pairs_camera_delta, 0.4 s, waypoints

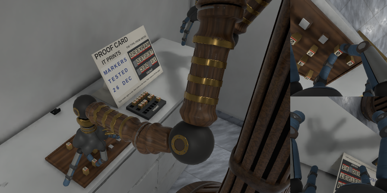R 290 -338 1565, 0 78 62, -74 41 -53, 195, tips 0 -110 179, 109 0 179, 0 109 179, -109 0 179. L -203 255 1108, -1 78 62, 81 37 -46, 17, tips 0 19 179, 144 0 160, 0 -18 179, -143 0 160. Camera 1826, 1 -78 -62

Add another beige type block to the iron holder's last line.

R: position x=+0 y=+0 z=+0 rotation rx=+0.0 ry=-0.1 rz=+0.0 | L: position x=+12 y=-38 z=-6 grip=-16 thumb thumb_x=+0 thumb_y=-3 thumb_z=-1 index index_x=-6 index_y=+0 index_z=+5 middle middle_x=+0 middle_y=+3 middle_z=-1 ring ring_x=+2 ring_y=+0 ring_z=+2
